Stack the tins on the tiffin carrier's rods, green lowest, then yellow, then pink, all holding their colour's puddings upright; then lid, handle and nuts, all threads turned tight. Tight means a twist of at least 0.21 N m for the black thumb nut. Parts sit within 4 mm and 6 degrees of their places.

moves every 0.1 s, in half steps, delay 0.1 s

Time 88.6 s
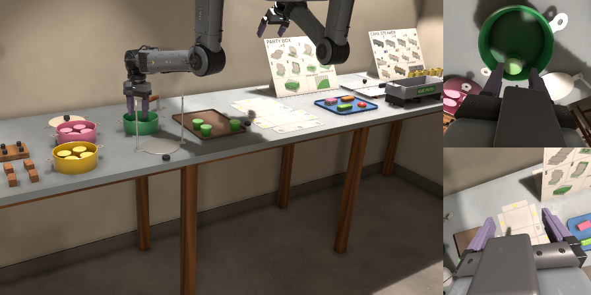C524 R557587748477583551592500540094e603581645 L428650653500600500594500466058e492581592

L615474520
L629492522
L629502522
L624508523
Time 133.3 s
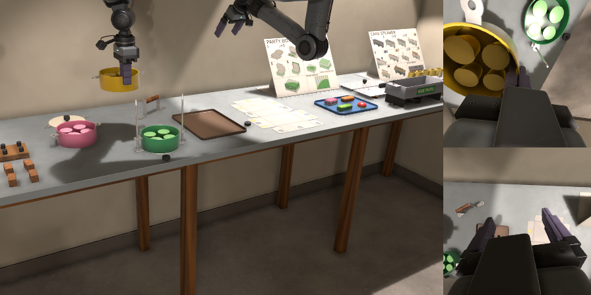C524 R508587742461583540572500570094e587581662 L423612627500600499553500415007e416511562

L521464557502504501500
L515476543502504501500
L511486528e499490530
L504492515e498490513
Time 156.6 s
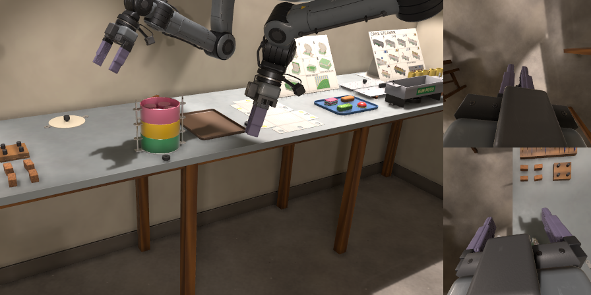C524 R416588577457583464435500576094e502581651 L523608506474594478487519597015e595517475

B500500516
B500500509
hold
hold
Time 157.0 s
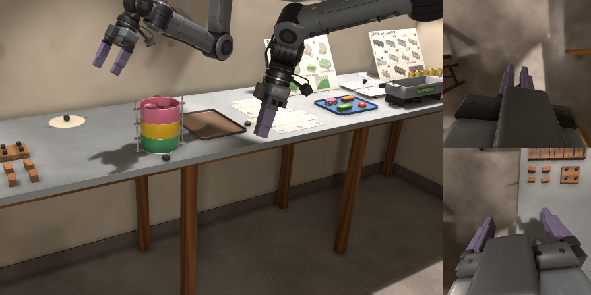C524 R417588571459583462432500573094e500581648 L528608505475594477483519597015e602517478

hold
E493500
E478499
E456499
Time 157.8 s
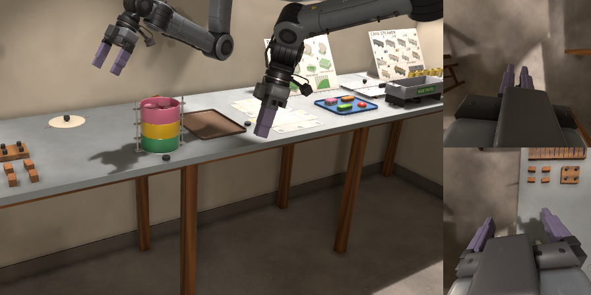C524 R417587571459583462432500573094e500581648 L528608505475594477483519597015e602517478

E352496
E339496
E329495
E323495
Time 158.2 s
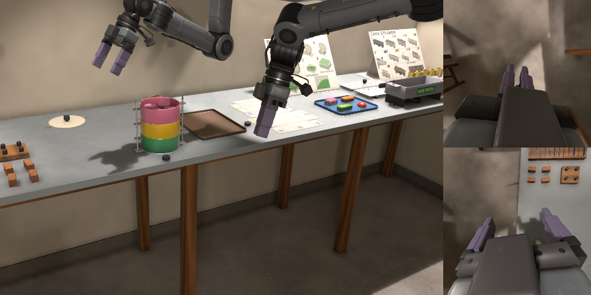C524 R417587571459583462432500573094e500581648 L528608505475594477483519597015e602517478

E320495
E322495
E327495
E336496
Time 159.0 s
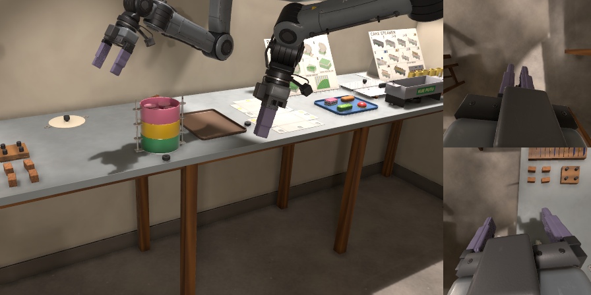C524 R417587571459583462432500573094e500581648 L528608505475594477483519597015e602517478

E428498
E453499
hold
hold
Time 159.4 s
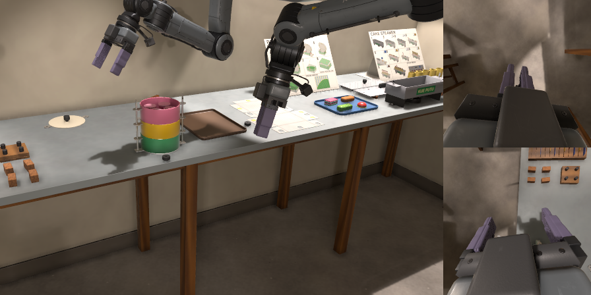C524 R417587571459583462432500573094e500581648 L528608505475594477483519597015e602517477

hold
hold
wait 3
R485500522501504499460 L494484494497500503500
R468502547503508497460 L485464487496500507500
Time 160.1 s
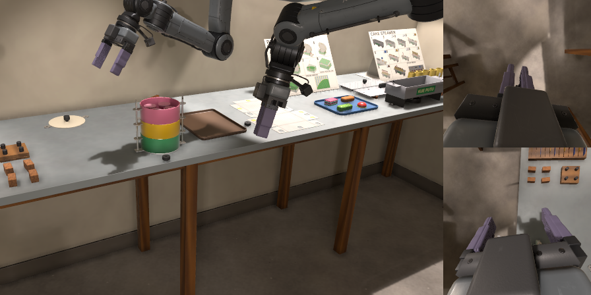C524 R417587571459583462432500573094e500581648 L528608505475594477483519597015e602517478

R449508574504514493460 L470442474490500512500
R435518597507522490500 L459428462485498517500
R426526611510530488500 L459430462485498517500
R423528617512534486460 L464442468485500517500
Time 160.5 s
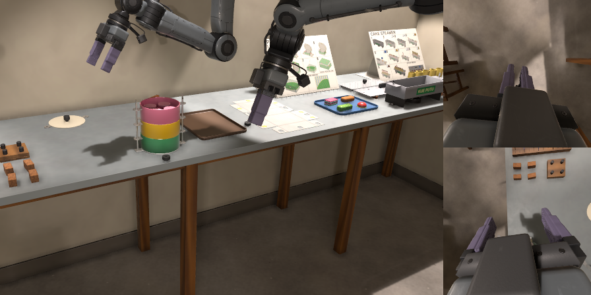C524 R407590586459586469440501580086e502581642 L522596500467590470481525595015e603513477

R426528617510538485469 L472460477487502512500
R428530616509540480500 L482478484490502507500
R426530614509540480500 L490490493496500504500
R428530613506540480500
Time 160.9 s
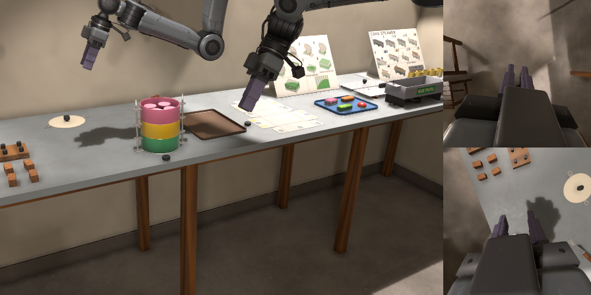C524 R390596612465593486465501594040e489580644 L516587494459583462479532593015e604511477

R432532611505540479500
R431530610503538480500
R431528610502538482500
R431530610501538480500
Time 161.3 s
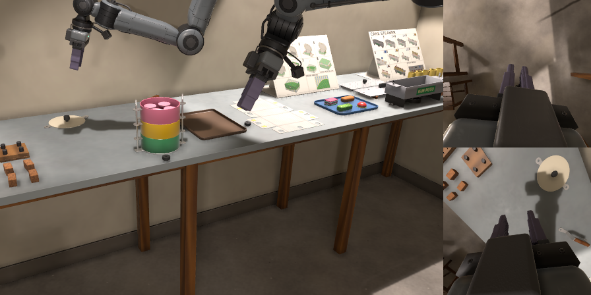C524 R374603637478597498494500600040e472576648 L515587494458583462478532592015e604510477

R431532607501538480500
R432530603499536482500
R443528590498532486500
R451526577497524489500
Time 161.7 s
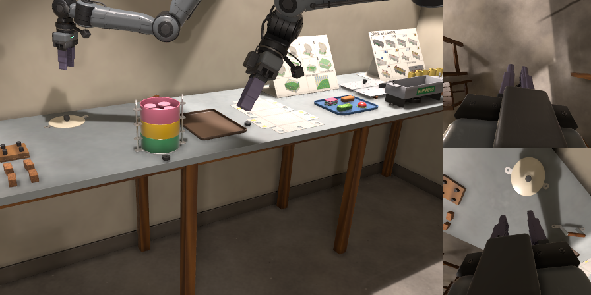C524 R359610660494600502523500597040e452565653 L515587494458583462478532592015e604510477

R465522553499516493500
R477516533500510497500
R490510515500504500500
hold
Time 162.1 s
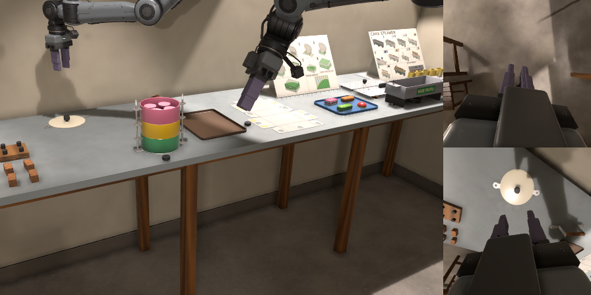C524 R351615673500600500537499593040e439553657 L515587494458583462478532592015e604510477

hold
R500500500500500500500
hold
R500504500 L500502500
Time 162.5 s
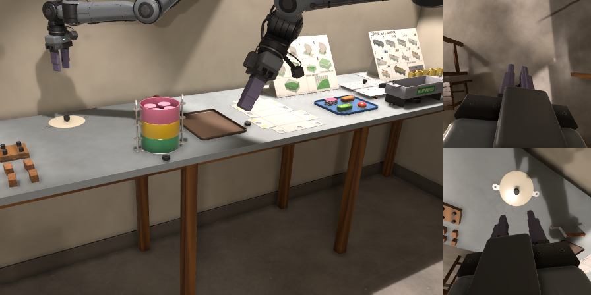C524 R351615674500600500537500593040e439553657 L515587494458583462478532592015e604510477

R499512499e499510499 L500512500e496506498
R499524499e499524499 L500524500e496520498
R500534500e500538500 L500536500e499534499
R501544501e500542500 L500546500e501542501
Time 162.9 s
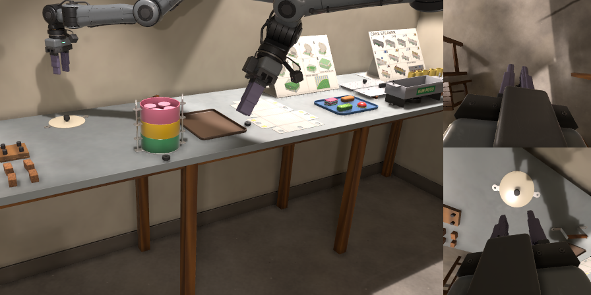C524 R350619673500600500537500593040e439555657 L515591494458583462478532592015e603513476

R500554500e500540500 L501554499e504548502
R500550500e500540500 L500548500e504546502
R500542500e500540500 L500540500e500540500
R500538500e500540500 L500538500e500540500
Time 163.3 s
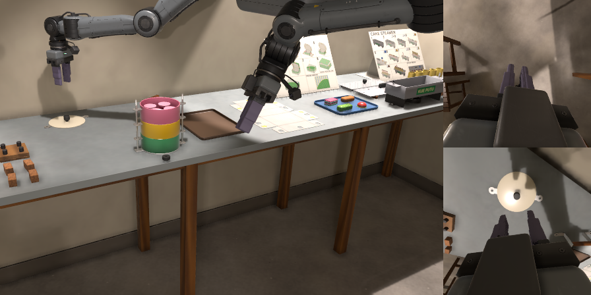C524 R351630674500600500537500593040e439564657 L515602494459583462478532592015e604522477

R500540500e500540500 L500540500e500540500
R500540500e500540500 L500540500e500540500
R500538500e500540500 L500538500e499540499
R500538500e500540500 L500540500e500540500
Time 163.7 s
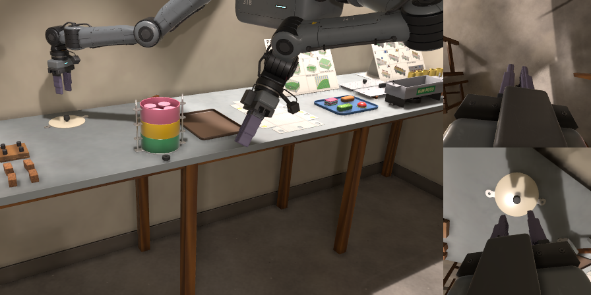C524 R351639674500600500537500593040e438573657 L515611494459583462478532592015e604531477

R500540500e500540500 L500540500e500540500
R500540500e500540500 L501540499e500540500
R500540500e500542500 L500540500e500540500
R500540500e501542501 L500540500e500542500
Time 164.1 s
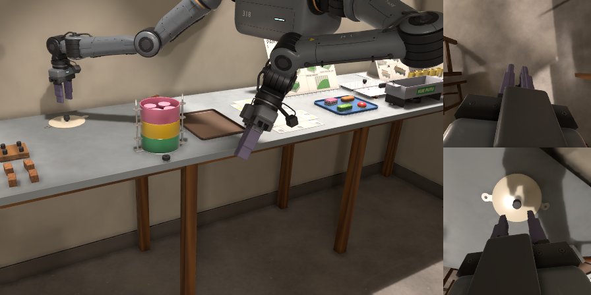C524 R350648673500600500537500593040e438582657 L515620494459583462478532592015e604540477

R500538500e501542501 L500536500e499540499
R500530500e501542501 L500528500e496536498
R500516500e501528501 L500516500e496524498
hold
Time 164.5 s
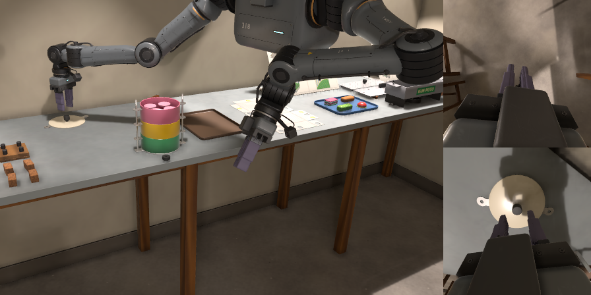C524 R351655673500600500537500593040e439592657 L515627494458583462478532592015e604549476

L500502500
R500502500
hold
hold
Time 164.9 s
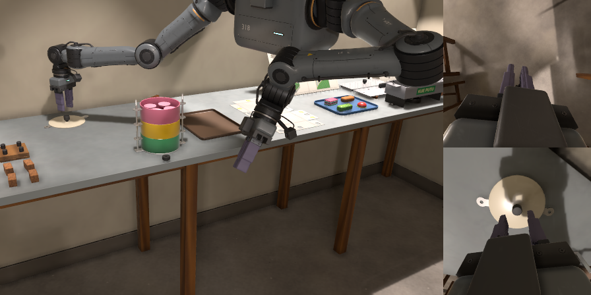C524 R350655674500600500537500593040e439593657 L515627494458583462478532592015e604550476

R500516500
R500532500
R503544500
R503550500
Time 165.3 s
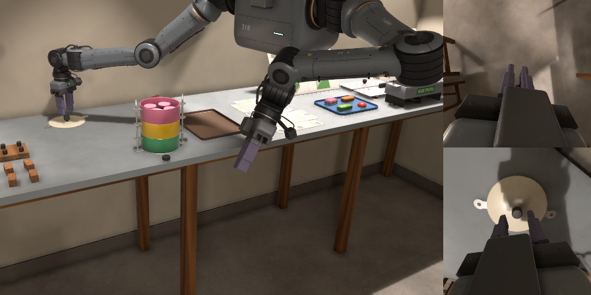C524 R351660674500600500537500593040e438593657 L515627494458583462478532592015e604550476

R500542500
R499526499
R500512500
hold
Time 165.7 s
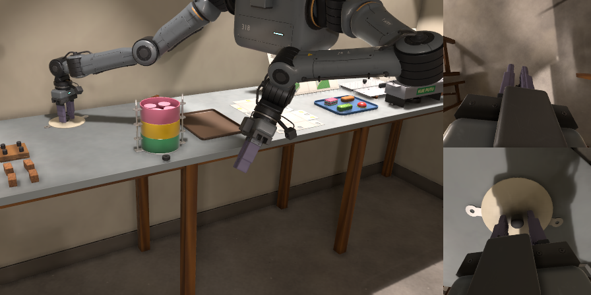C524 R351668673500600500537500593040e437590657 L515627494458583462478532592015e604550476

hold
R500500500500498500460
hold
R500500500500500500500
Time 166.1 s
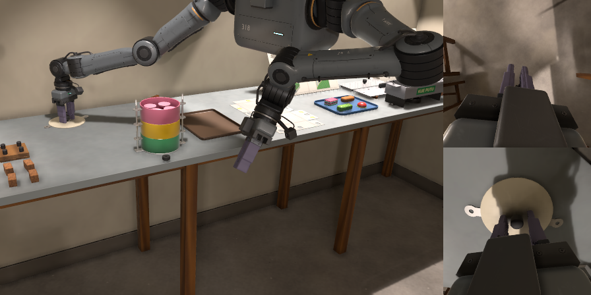C524 R351668674500600500536500593040e437591657 L515627494458583462478532592015e604550476

hold
hold
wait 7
R500496500 L500496500
R500488500e499486499 L500486500e497486500
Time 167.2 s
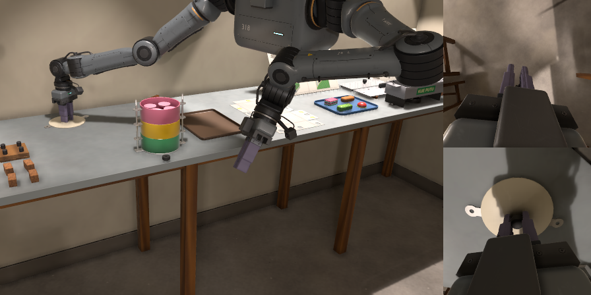C524 R351668674500600500537500593023e437591657 L515627494458583462478532592015e604550476

R500478500e497472500 L500476500e497474500
R497466500e497464500 L497470500e499468499
R500460500e500464500 L497464500e499464499
R500454500e503462500 L500454500e499458499
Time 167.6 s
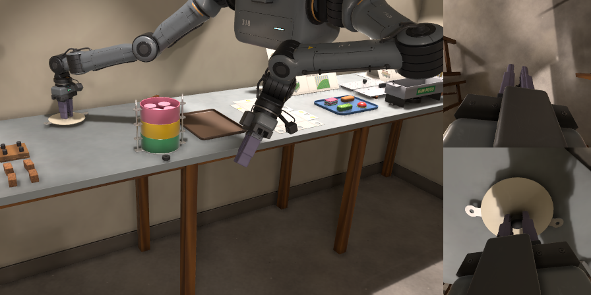C524 R351663674500600500537500593023e437586657 L515622494458583462478532592015e603545476

R500448500e503462500 L500446500e496454498
R499452499e501462499 L500452500e497456500
R500458500e500460500 L500460500e500460500
R500460500e500458500 L500462500e500462500
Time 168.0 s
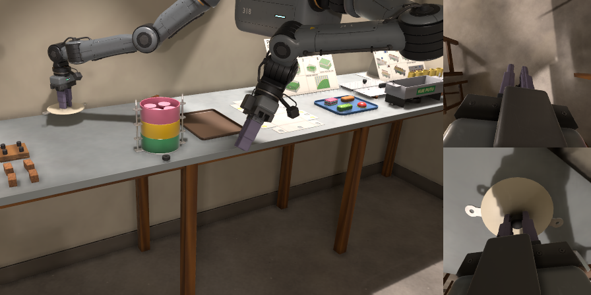C524 R351653673500600500537500593023e437578657 L515611494458583462478532592015e603535476

R500460500e500458500 L500460500e500460500
R500458500e500460500 L500460500e499458499
R500460500e500460500 L500460500e500460500
R500460500e500460500 L500460500e500460500
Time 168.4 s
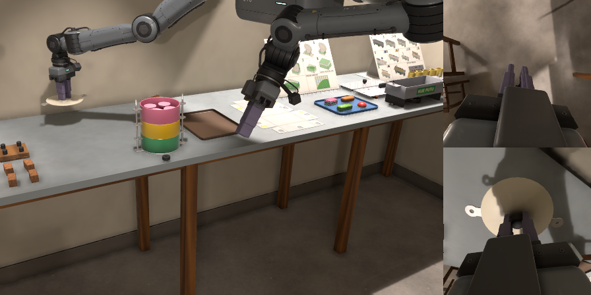C524 R351644673500600500537500593023e437569657 L515602494458583462478532592015e603526476

R499460501e499460501 L500462500e500460500
R500460500e500460500 L500462500e500462500
R500458500e500460500 L500460500e500462500
R500460500e500458500 L500460500e500460500
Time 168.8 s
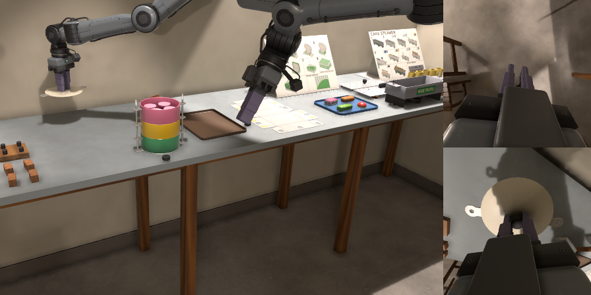C524 R351635674500600500537500593023e437560657 L515594494458583462478532592015e603518476

R500460500e499458501 L500460500e499460499
R500458500e500458500 L500458500e499458499
R500456500e500460500 L499458499e499458499
R500458500e500460500 L500460500e499460499
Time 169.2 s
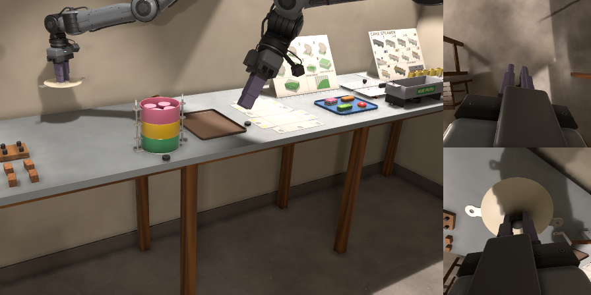C524 R351626674500600500537500593023e437550657 L516585494459583462478532592015e603508476

R500460500e499460501 L500460500e500462500
R500460500e499460501 L500460500e500460500
R499460501e499458501 L500462500e500460500
R500460500e500458500 L500462500e500462500
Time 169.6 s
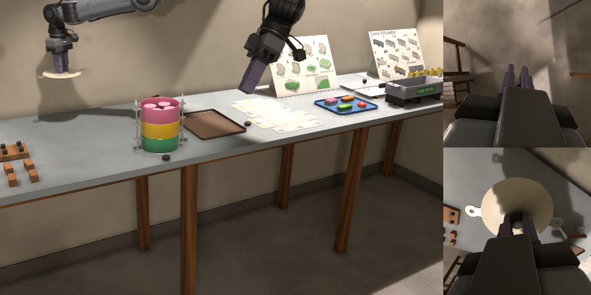C524 R351617674500600500537500593023e437542657 L515575494458583462478532592015e603499476

R500458500e500458500 L500460500e500460500
R500460500e500458500 L500458500e499458499
R500464500e499458501 L500464500e500462500
R499470499e496456501 L500472500e501466501
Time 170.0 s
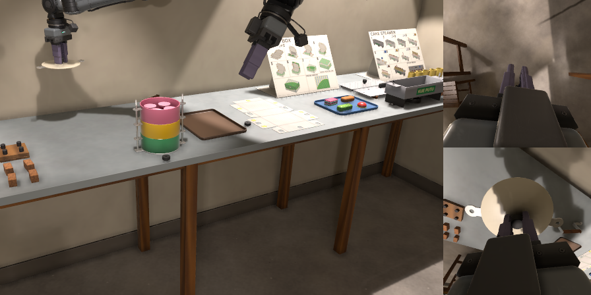C524 R351608674500600500537500593023e437532657 L515566494459583462478532592015e603490476

R500480500e497468500 L500480500e501476501
R500490500e500486500 Le500488500
Re500498500 L500498500
hold
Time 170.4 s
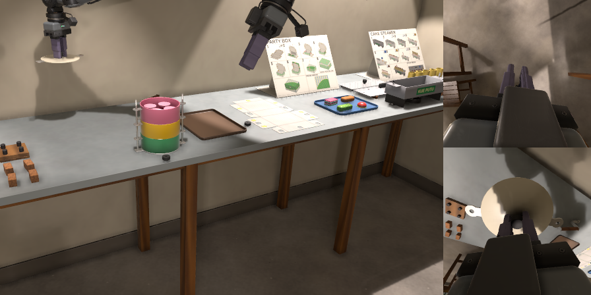C524 R351603673500600500537500593023e437525657 L515562494459583462478532592015e603485476

hold
hold
R517492483500502500500
R541488464
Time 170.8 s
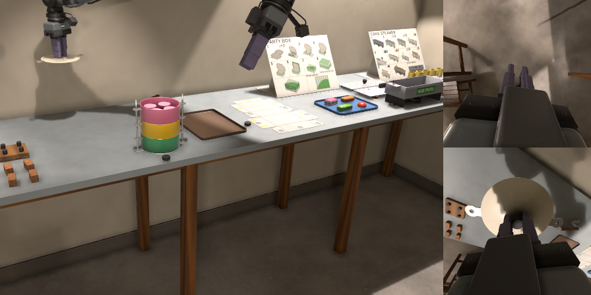C524 R351603673500600500537500593023e437525657 L515562494458583462478532592015e604485476

R571498438500504500500
R588504422500508500500
R601510412500510497500
R604512412500512497500
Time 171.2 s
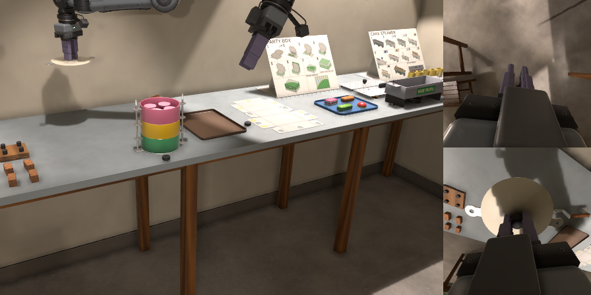C524 R368603659500600500541500591023e454542651 L515562494459583462478532592015e603485476

R608514416500512500500
R617516422500512500500
R622516434499514499500
R623514441499514499500
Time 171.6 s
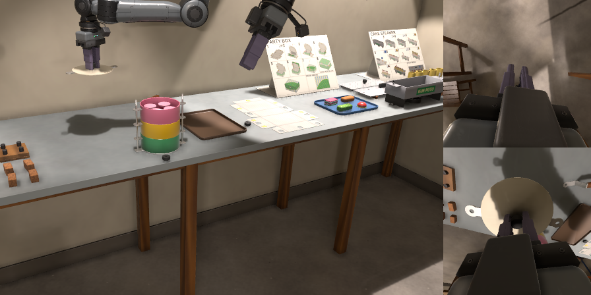C524 R392606641500600501549500587023e478553650 L515562494459583462478532592015e603485476

R627512451499512499500
R631514461499512499500
R634514469500512500500
R629514474501512499500
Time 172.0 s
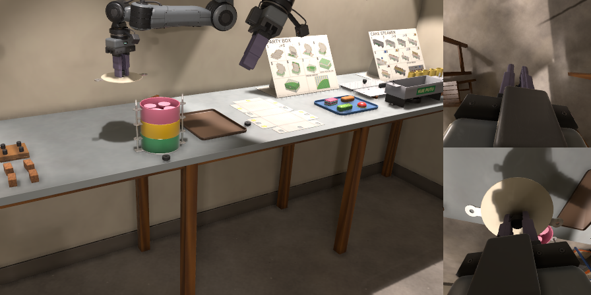C524 R421609632500600500558500582023e502556656 L515562494459583462478532592015e603485476

R615516479500510497500
R594514483499508499500
R567514486500506500500
R544514491500504500500
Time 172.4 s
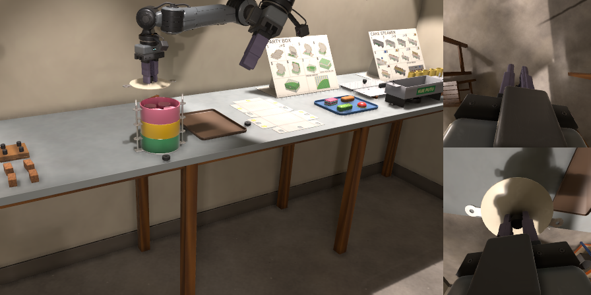C524 R444612627500600500563500577023e521552665 L515562494459583462478532592015e604485476

R520508495
hold
hold
hold
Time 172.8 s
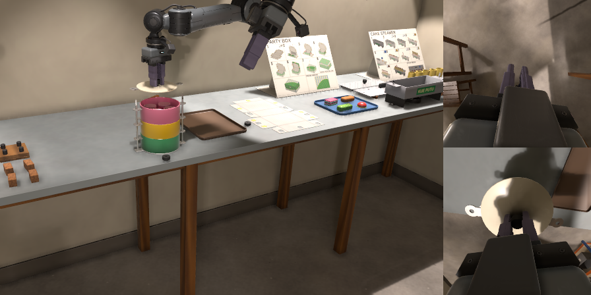C524 R448614626500600500564500576023e525551666 L515562494458583462478532592015e604485476

R504502490
R510506479
R515516472499500499500
R515524472
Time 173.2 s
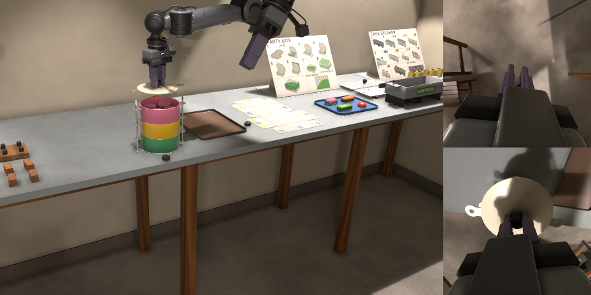C524 R450615624500600500564500577023e524551667 L515562494458583462478532592015e604485476

R510522479
R504516493
R501510499
hold
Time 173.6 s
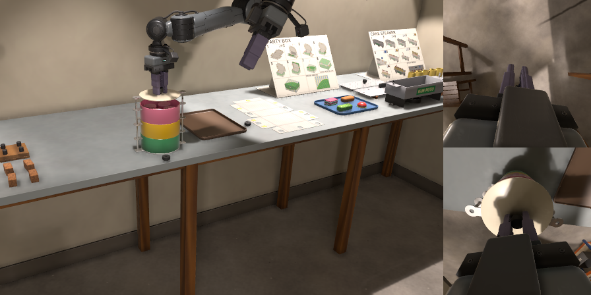C524 R452619620501600500564500577023e526551663 L515562494458583462478532592015e604485476

R500498500500498500500
R500498500
R500500500
R499502499
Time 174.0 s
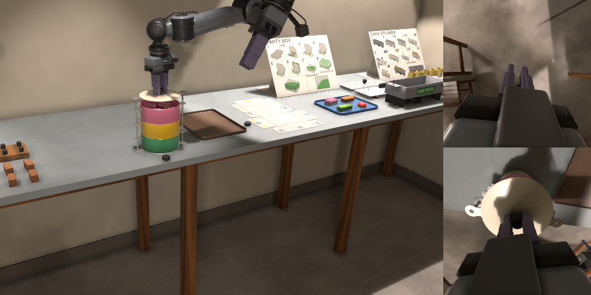C524 R452619620501600500564500577023e526551662 L515562494458583462478532592015e604485476

R500504500
R500508500
R500508500
R500508500
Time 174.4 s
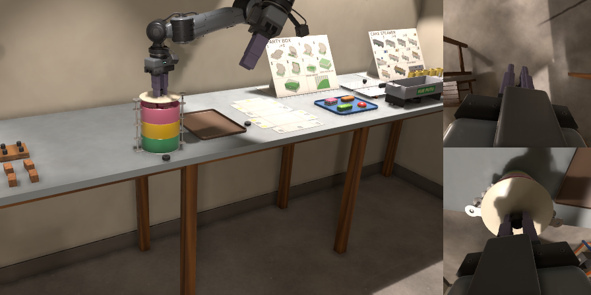C524 R452621620501600500564500577023e527551661 L515562494458583462478532592015e604485476

R499510501
hold
hold
hold
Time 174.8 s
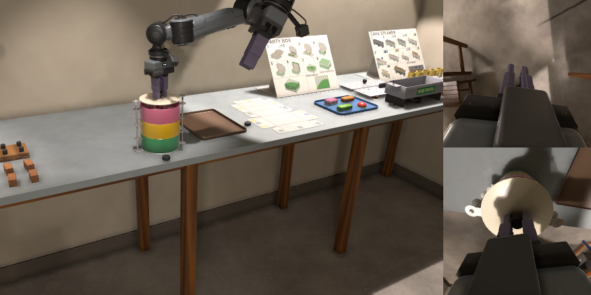C524 R452622620501600499564500577023e527551659 L515562494458583462478532592015e604485476

R500510500
R500520500
R501520499499502501500
R501514499499502501510
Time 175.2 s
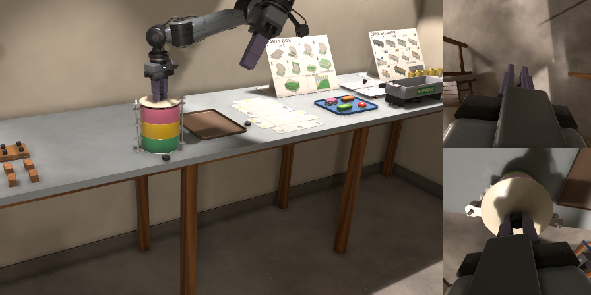C524 R452625620501600499564500577023e528551657 L515562494458583462478532592015e604485476

R500508500500500500508
hold
hold
hold
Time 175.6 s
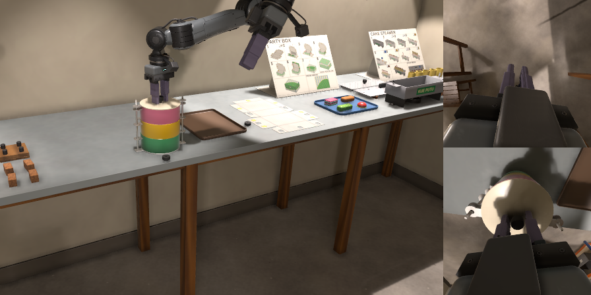C524 R452627620501600499564500577033e529551654 L515562494458583462478532592015e604485476

hold
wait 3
R500476500
R494454503500500500511
R463454516501502501500
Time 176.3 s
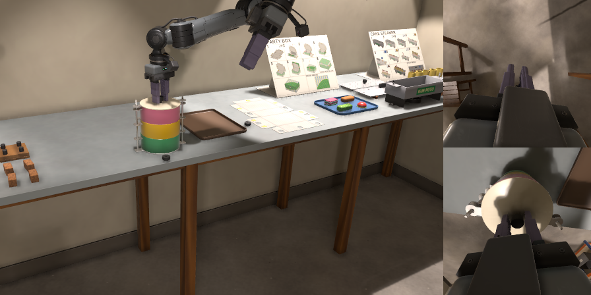C524 R452625620501600499564500577031e529551656 L515562494458583462478532592015e604485476

R431468529500508500500
R406488540500518500500
R397510551500528500500
R409524573500540500500
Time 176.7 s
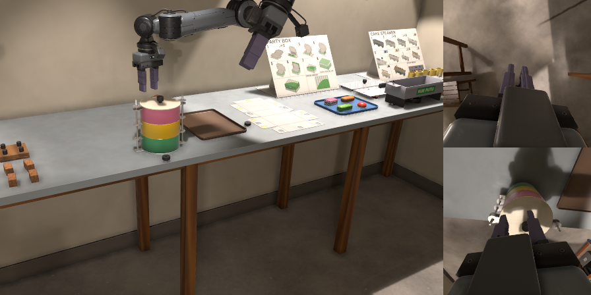C524 R438618626500600499569500572042e519554657 L515562494458583462478532592015e604485476

R432532594500550500500
R460536612501554501500
R483536618501554501500
R500536622503554500500
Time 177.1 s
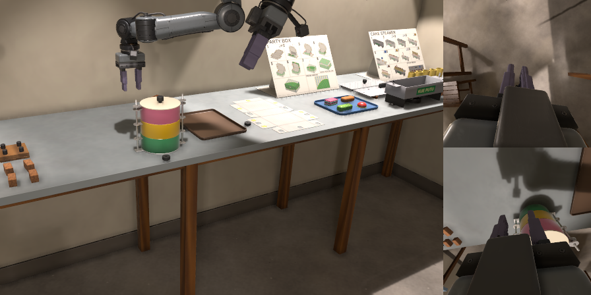C524 R422624645500600499590501543042e508556644 L515562494458583462478532592015e604485476

R511534622503556500500
R518534624503556500500
R522534622503556500500
R522534622503556500500
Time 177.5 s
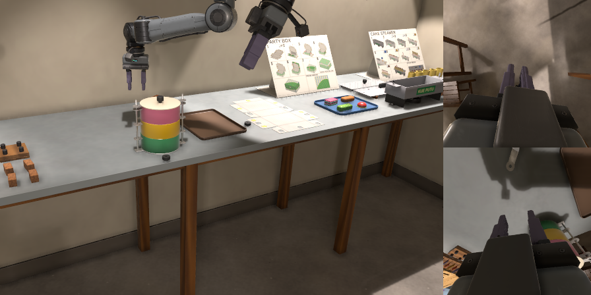C524 R424632671500600499600500503042e501555638 L515562494458583462478532592015e604485476

R522534617503554500500
R519530601503548500500
R515526582501540499500
R511522558501526499500 L500500500
